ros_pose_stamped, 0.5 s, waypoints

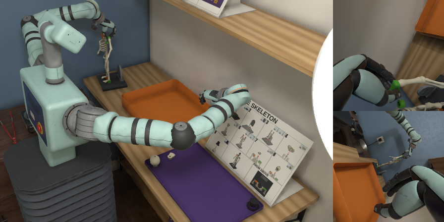R 538 -268 280, 23 42 -88, -32 89 34, 25, tips 13 21 105, 17 58 105, 4 58 105. L 462 454 339, 5 31 -95, -98 18 1, 9, tips 13 -26 104, 18 -48 105, 3 -48 105. Base. Camera -274 -1128 1059, 47 67 -57, 82 -57 2
right_pose: {position: {x: 0.5377, y: -0.2679, z: 0.2795}, orientation: {x: -0.136, y: 0.959, z: 0.197, w: 0.150}}
right_gripper: {position: 0.0252}
right_thumb: {thumb_x: 0.0128, thumb_y: 0.0205, thumb_z: 0.1048}
right_index: {index_x: 0.0174, index_y: 0.0582, index_z: 0.1051}
right_middle: {middle_x: 0.0038, middle_y: 0.0585, middle_z: 0.1054}
left_pose: {position: {x: 0.4615, y: 0.4536, z: 0.3392}, orientation: {x: -0.632, y: 0.759, z: 0.105, w: 0.120}}
left_gripper: {position: 0.0092}
left_thumb: {thumb_x: 0.0131, thumb_y: -0.0263, thumb_z: 0.1042}
left_index: {index_x: 0.0181, index_y: -0.0483, index_z: 0.1049}
left_middle: {middle_x: 0.0030, middle_y: -0.0479, middle_z: 0.1052}
base: {forward: 0.0000, left: 0.0000, turn_left: 0.000}

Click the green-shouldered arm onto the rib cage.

right_pose: {position: {x: 0.5566, y: -0.2993, z: 0.2655}, orientation: {x: -0.011, y: 0.967, z: 0.254, w: 0.010}}
right_gripper: {position: 0.0251}
right_thumb: {thumb_x: 0.0129, thumb_y: 0.0204, thumb_z: 0.1048}
left_pose: {position: {x: 0.4740, y: 0.4976, z: 0.3157}, orientation: {x: -0.599, y: 0.768, z: 0.145, w: 0.174}}
left_gripper: {position: 0.0000}
left_thumb: {thumb_x: 0.0139, thumb_y: -0.0389, thumb_z: 0.1003}
left_index: {index_x: 0.0175, index_y: -0.0407, index_z: 0.1021}
left_middle: {middle_x: 0.0036, middle_y: -0.0429, middle_z: 0.1031}
